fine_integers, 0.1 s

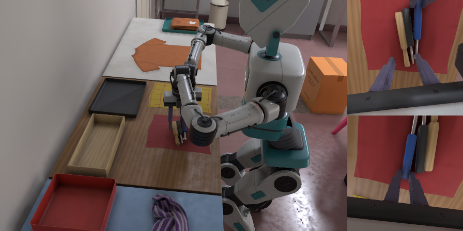R 392 32 19, 0 0 -100, 98 18 0, 19. L 406 173 76, 0 0 -100, -96 -28 0, 51. Base. Camera 247 1343 964, 12 -81 -58, -98 -19 5
39188,3240,1861,20132,24087,7,1894,40568,17314,7641,-25150,18788,-20,5078,0,0,0

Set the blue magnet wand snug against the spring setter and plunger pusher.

39055,3178,2065,20155,24085,-60,0,40579,17314,7638,-25152,18789,-17,5078,-27,1,0
